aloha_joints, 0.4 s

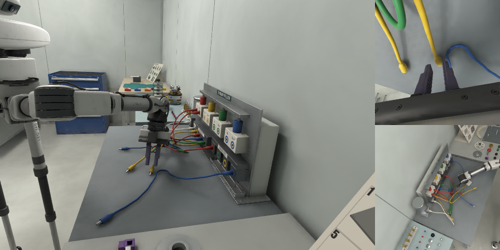R joints 39 104 -97 104 93 -101 154, 721 25 840, -2 -39 -92, 100 -1 -1, 21. Torso joints 535. Base. Camera 926 -680 1240, -10 94 -32, 99 13 5
[0.674, 1.821, -1.692, 1.819, 1.623, -1.765, 2.689, 0.19, 0.535, 0.000, 0.000, 0.000]

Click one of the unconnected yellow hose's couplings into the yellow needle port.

[0.696, 1.798, -1.711, 1.838, 1.601, -1.710, 2.676, 0.19, 0.535, 0.000, 0.000, 0.000]
